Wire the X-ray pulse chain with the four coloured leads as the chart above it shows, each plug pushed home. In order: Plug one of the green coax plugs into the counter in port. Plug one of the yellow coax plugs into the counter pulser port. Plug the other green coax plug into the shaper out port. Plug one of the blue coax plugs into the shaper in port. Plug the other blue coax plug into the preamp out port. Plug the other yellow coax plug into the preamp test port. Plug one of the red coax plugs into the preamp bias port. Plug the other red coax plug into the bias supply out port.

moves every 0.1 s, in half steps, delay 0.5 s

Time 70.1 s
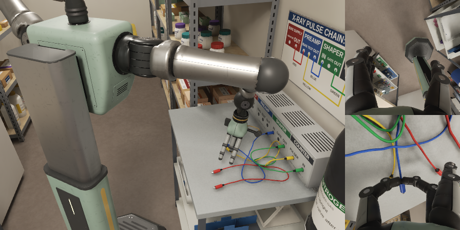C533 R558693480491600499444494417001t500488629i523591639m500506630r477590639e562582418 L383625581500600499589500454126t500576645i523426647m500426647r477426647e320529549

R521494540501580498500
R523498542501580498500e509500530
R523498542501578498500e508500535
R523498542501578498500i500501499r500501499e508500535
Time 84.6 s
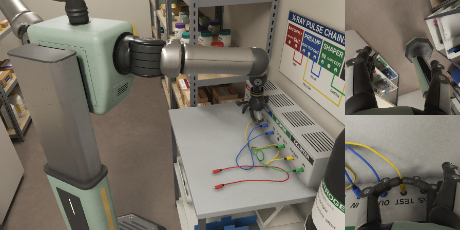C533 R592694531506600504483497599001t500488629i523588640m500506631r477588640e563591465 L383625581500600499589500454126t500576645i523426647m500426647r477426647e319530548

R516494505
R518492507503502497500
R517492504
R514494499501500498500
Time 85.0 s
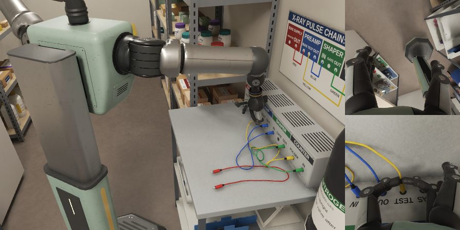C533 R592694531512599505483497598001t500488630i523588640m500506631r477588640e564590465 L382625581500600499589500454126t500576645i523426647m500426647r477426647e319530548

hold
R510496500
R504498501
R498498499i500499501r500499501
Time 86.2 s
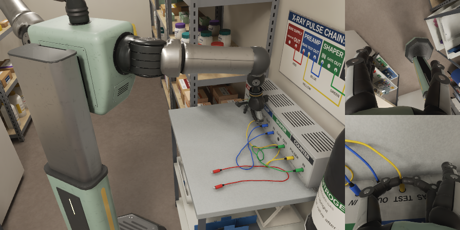C533 R594694532513599506484497599001t500488630i523588640m500506631r477588640e564590464 L383625581500600499589500454126t500576645i523426647m500426647r477426647e320530548

R496498499t500496500i500509494m500506499r500511493
Rt500492500i500510493m500512500r500515489
Rt500491500i500510492m500513500r500514490
Ri500507494
Rm500504500
Rt500499500
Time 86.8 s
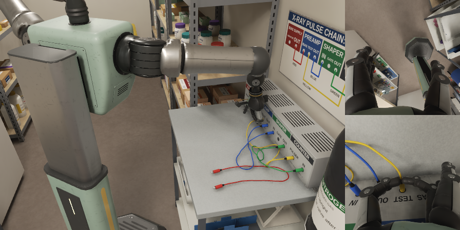C533 R594694532513599506484497599000t500488629i523588640m500506631r477586641e564590464 L383625581500600499589500454126t500576645i523426647m500426647r477426647e319530548

Ri500504496
hold
hold
hold
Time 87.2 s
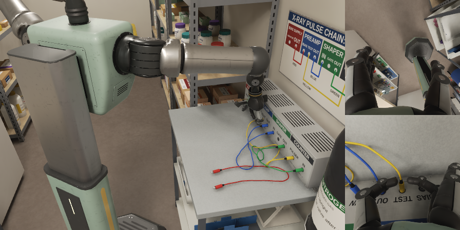C533 R593694532513599506483497599020t500481629i523599633m500518630r477602630e564590464 L383625581500600499589500454126t500576645i523426647m500426647r477426647e319530548

R498496499
R493484497
R481466495
R462452487500494500500
R448446478500482500500
R449462461500458500500
R456484449500436503500
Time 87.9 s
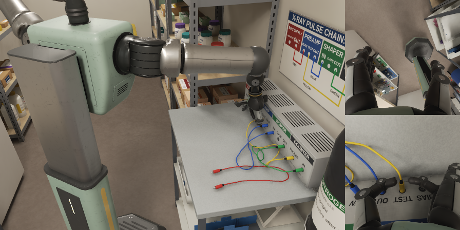C533 R593694532513599506483497599022t500479629i523599632m500519630r477603629e564590464 L383625581500600499589500454126t500576645i523426647m500426647r477426647e319530548

R463498441499426504500
R464498443499426504500
R464498443500426503500
R464498443500424503500e497484446
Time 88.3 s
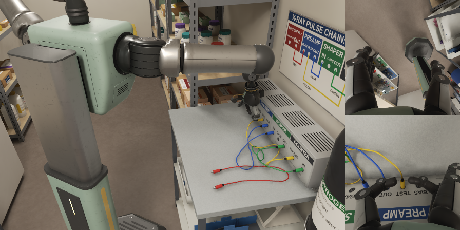C533 R585684529513599507474496596022t500479629i523599632m500519630r477603629e566585454 L383625581500600499589500454126t500576645i523426647m500426647r477426647e319530548

R464498443499424502500e495484452
R466496444499426502500e492496452
R464498443497426503500e493498458
R464498443499424502500
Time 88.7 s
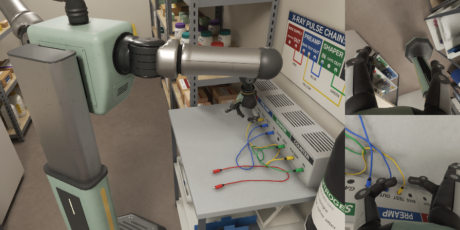C533 R576683517506599512427496568022t500479629i523599632m500519630r477603629e566583438 L383625581500600499589500454126t500576645i523426647m500426647r477426647e319530548

R464498443499424502500
R465500441499424502500
R466498444499424502500
R466498444497426500500
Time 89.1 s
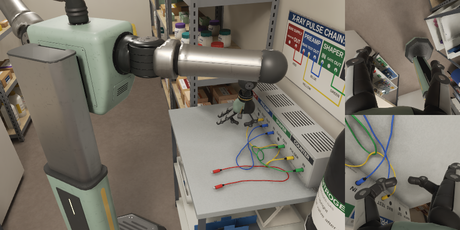C533 R569683506499599512403496525022t500479629i523599632m500519630r477603629e565581430 L383625581500600499589500454126t500576645i523426647m500426647r477426647e319530548

R466502444497426500500
R467508442497424500500
R467512442498424499500
R466516444500424500500
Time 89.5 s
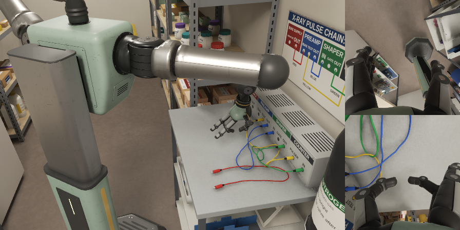C533 R562683493492599508405495469022t500479629i523599632m500519630r477603629e563581421 L383625581500600499589500454126t500576645i523426647m500426647r477426647e320530548

R466518444500424500500
R467518445498424499500
R467518445498426499500
R467518448498430499500
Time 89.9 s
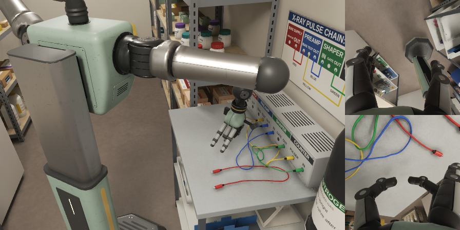C533 R553684480489599500442494418022t500479629i523599632m500519630r477603629e560580413 L383625581500600499589500454126t500576645i523426647m500426647r477426647e320530548

R474514459498444499500
R483510471501460498500
R490504484500478500500
R495500493500494500500
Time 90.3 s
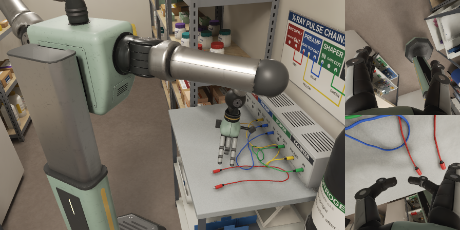C533 R546688467492599494496493400022t500479629i523599632m500519630r477603629e558580409 L383625581500600499589500454126t500576645i523426647m500426647r477426647e320530548

hold
hold
R503518497
R504540495500502500500
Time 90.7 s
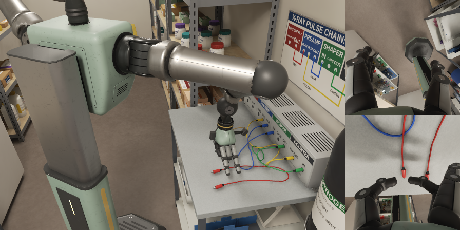C533 R542691460496600491532493405022t500479629i523599632m500519630r477603629e557579406 L383625581500600499589500454126t500576645i523426647m500426647r477426647e320530549

R502554494
R504556495
R503544497
R500528497
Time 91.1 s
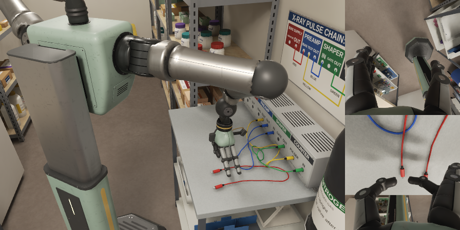C533 R542692459496600491534493406022t500479629i523599632m500519630r477603629e557580406 L383625581500600499589500454126t500576645i523426647m500426647r477426647e320530549

R497514497
hold
Rt500499501
R500500497500502500500
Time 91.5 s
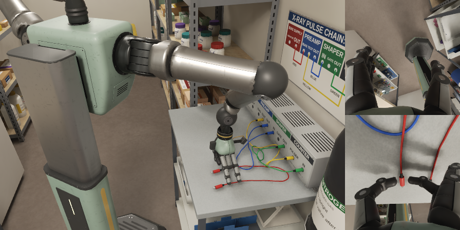C533 R543702459496599491534493406022t500479629i523599632m500519630r477603629e559582411 L383625581500600499589500454126t500576645i523426647m500426647r477426647e320530549

hold
Rt500500501i500503497m500499500
R497500497t500504501m500495500
R494498498
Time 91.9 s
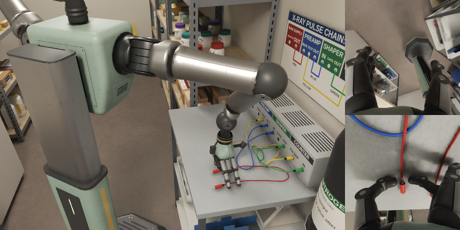C533 R543706459496600491534493406021t500480628i523599632m500519630r477603629e560583413 L383625581500600499589500454126t500576645i523426647m500426647r477426647e320530549

Rt500504501m500495500
R497498497t500503500i500504496m500495500
Rt500503500m500495500
Rt500503500m500495500
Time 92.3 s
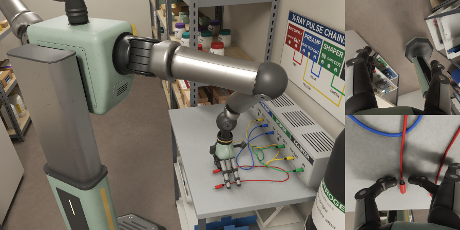C533 R543706459496600491533493406021t500480628i523599632m500518630r477603629e560583412 L383625581500600499589500454126t500576645i523426647m500426647r477426647e320530549

Rt500503500m500495500
Rt500504500m500495500
Rt500499500m500499500
Rt500501499i500503497m500497498r500498502
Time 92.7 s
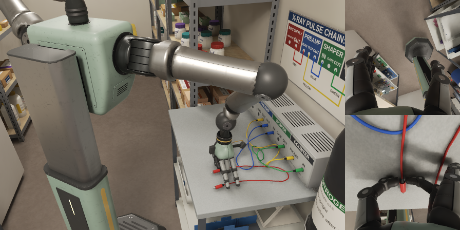C533 R542706458496600491533493406010t500484629i523598633m500512630r477603629e560583412 L383625581500600499589500454126t500576645i523426647m500426647r477426647e320530549

Rt500503498i500501500m500494496r500495504
R498496499i500497503m500494496r500494505
R498486499t500505497i500495504m500493496r500494505
R498470499i500494505r500494505
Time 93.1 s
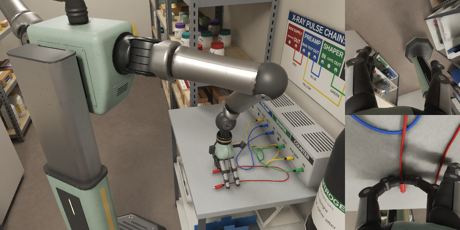C533 R542706458496600491533493406004t500487629i523598633m500508631r477603629e560583412 L383625581500600499589500454126t500576645i523426647m500426647r477426647e320530549

R500450503500504500500i500493505r500494505
R502440510500514500500i500496503m500493497r500493505
R512452530500538500500t500505498i500497502
R520470552500562500500i500498501m500493496
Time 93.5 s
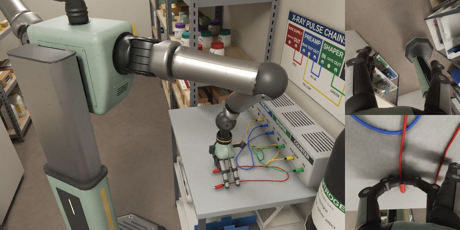C533 R542705458496600491533493406002t500487629i523597634m500507630r477598633e560583412 L383625581500600499589500454126t500576645i523426647m500426647r477426647e320530549

R524482563499572502500i500499501r500497502
R525484564502574501500i500498501m500492496r500496502
R525482564502576501500i500497502
R522482562500574500500i500498501
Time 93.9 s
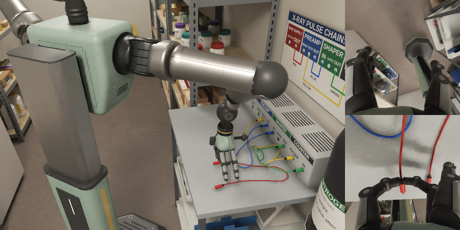C533 R543695460495600492525493403001t500487628i523590639m500506630r477591639e558580408 L383625581500600499589500454126t500576645i523426647m500426647r477426647e320530549

R521486563500576500500t500505497i500498501r500496502
R524490563501574498500
R525492564501574498500t500506497i500498501r500496502
R524494566501576498500e512506543
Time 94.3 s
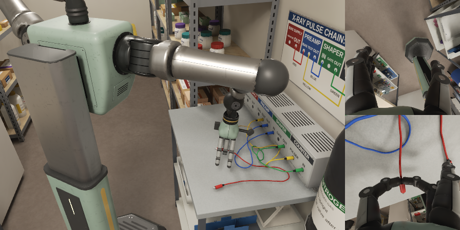C533 R548691474491600496471494404001t500488629i523588641m500506630r477586641e560581413 L383625581500600499589500454126t500576645i523426647m500426647r477426647e320530549

R522498564501576498500i500498501r500497501e510506544
R525498564501576498500e509508546
R524498563501574498500i500498501r500497501e508510548
R524498566501576498500e507510552
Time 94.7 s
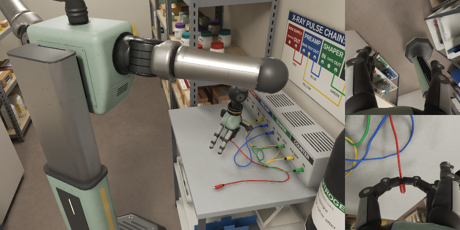C533 R554688490490599503420494440001t500488629i523585642m500506630r477582643e563583422 L383625581500600499589500454126t500576645i523426647m500426647r477426647e320530548

R524500563501576498500e506510553
R525500564501576498500i500498501
R525498564501576498500
R525498564500576497500
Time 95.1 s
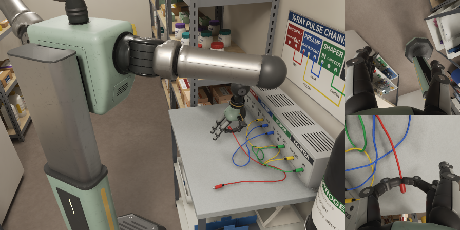C533 R560688505494599508400495494001t500488629i523583643m500506630r477579645e565585432 L383625581500600499589500454126t500576645i523426647m500426647r477426647e320529548

R525500564500576497500
R525500564501574498500
R527500563500574497500
R528502561500572497500
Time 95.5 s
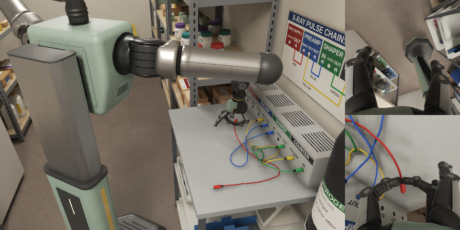C533 R565688517499599510409495542001t500488629i523582644m500506630r477578645e566587441 L383625581500600499589500454126t500576645i523426647m500426647r477426647e319530548

R535514552500558497500e482512573
R539528537501540498500
R539532521501522498500t500505498i500499500m500493496
R532528508t500505497m500492495
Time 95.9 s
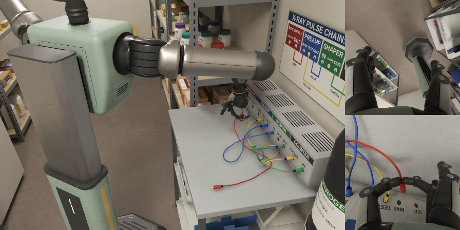C533 R571688531506599509446496584001t500488629i523581644m500506630r477578645e565590455 L383625581500600499589500454126t500576645i523426647m500426647r477426647e319530548

R517516501i500498500m500493496
R506506499t500503498m500495497r500501500
Rt500503499i500503499m500496498r500505498
Ri500506497r500507497
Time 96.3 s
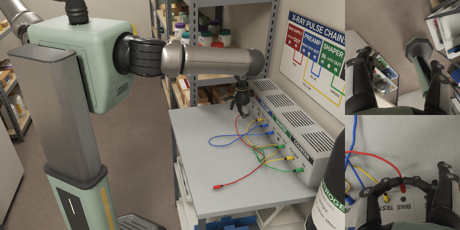C533 R579693542509599505482496598001t500488629i523581644m500506630r477578645e562593470 L383625581500600499589500454126t500576645i523426647m500426647r477426647e319530548

Ri500507497r500507496
Ri500505497r500505497
R503496497
R517484498499500504500
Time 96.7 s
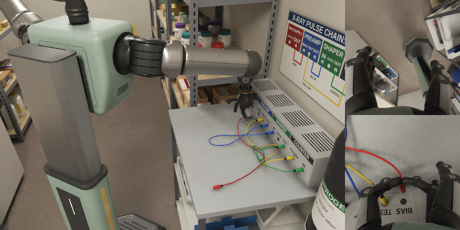C533 R583696543510599505483496599001t500488629i523580644m500507631r477580644e560596473 L383625581500600499589500454126t500576645i523426647m500426647r477426647e319530548

R531472500498500509500
R528482500499500507500i500501499r500502499
R517498498
R508506499
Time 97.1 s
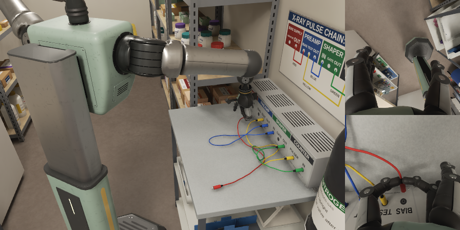C533 R583696543510599505483496598001t500488629i523586641m500507631r477586641e560596473 L383625581500600499589500454126t500576645i523426647m500426647r477426647e319530548

R507504501
R507502498
R507498498
R506496502502502491500
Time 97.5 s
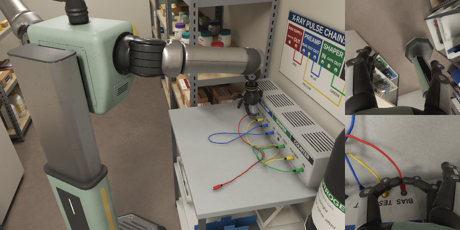C533 R589693543506600505483496599001t500488629i523587640m500507631r477587640e560594475 L383625581500600499589500454126t500576645i523426647m500426647r477426647e319530548

R508494506503502484500i500500501m500495497r500499500
R509496505503500487500t500504498i500498502m500494497r500497502
R513496503t500505497i500495503m500493496r500495503
R515494504t500506496m500492496r500494503
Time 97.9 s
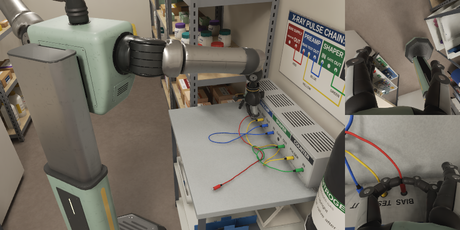C533 R590694543505600505483496598001t500488629i523588640m500507631r477588640e559595477 L383625581500600499589500454126t500576645i523426647m500426647r477426647e319530548

R516492505i500495502m500492495
R519492502t500507496i500495502m500491495r500496502
R517494498i500495502r500496502
R513496497
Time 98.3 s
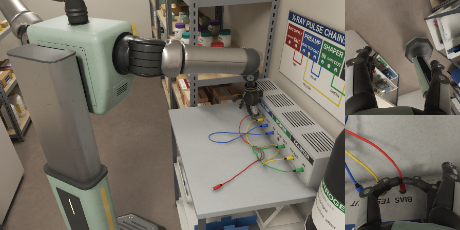C533 R591694543513599506483497599002t500487630i523586641m500506631r477586641e560595475 L382625581500600499589500454126t500576645i523426647m500426647r477426647e319530548

R510498498
R504498498
R500498497
R495498496
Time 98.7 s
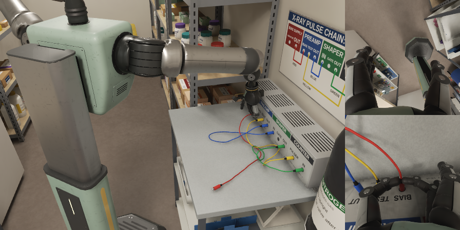C533 R592693544513599506483497598001t500487630i523581643m500506630r477581644e559595476 L382625581500600499589500454126t500576645i523426647m500426647r477426647e319530548

R493500497
hold
Rt500506496i500499501m500492495
R494496498t500506496m500491495
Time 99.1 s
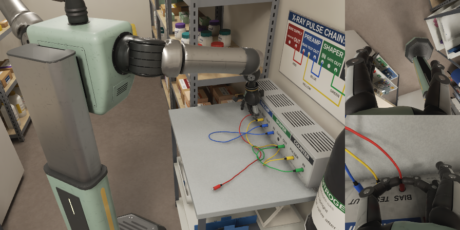C533 R592694544513599506483496599001t500487630i523578644m500506631r477578645e560595476 L383625581500600499589500454126t500576645i523426647m500426647r477426647e319530548

hold
hold
Rt500502497i500507497m500496496r500506497
Rt500496500i500516491m500506499r500516491
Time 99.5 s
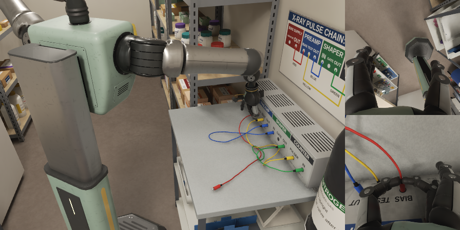C533 R592694544513599506483496599001t500488630i523578645m500506631r477578645e560595475 L383625581500600499589500454126t500576645i523426647m500426647r477426647e319530548

R496498499t500491501i500519489m500512500r500517490
Rt500491501i500514491m500513500r500513491
Rt500493500i500511491m500509501r500512491
Ri500507494
Rt500499499r500506495
hold
